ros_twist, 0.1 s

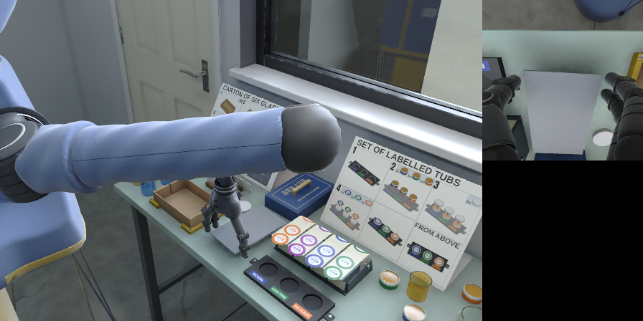R 539 -240 42, 0 0 -100, -12 99 0, 136, tips 0 -80 177, 15 79 178, -15 79 178. Base. Camera 37 -1097 931, 46 71 -53, 84 -55 -1

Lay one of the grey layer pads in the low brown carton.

twist: {linear: {x: 0.002, y: 0.001, z: -0.005}, angular: {x: 0.00, y: 0.00, z: 0.00}}
gripper: {position: 0.131}
thumb: {thumb_x: 0.000, thumb_y: 0.051, thumb_z: 0.000}
index: {index_x: 0.000, index_y: -0.034, index_z: 0.001}
middle: {middle_x: 0.000, middle_y: -0.034, middle_z: 0.001}
cmd_vel: {linear: {x: 0.000, y: 0.000}, angular: {z: 0.00}}
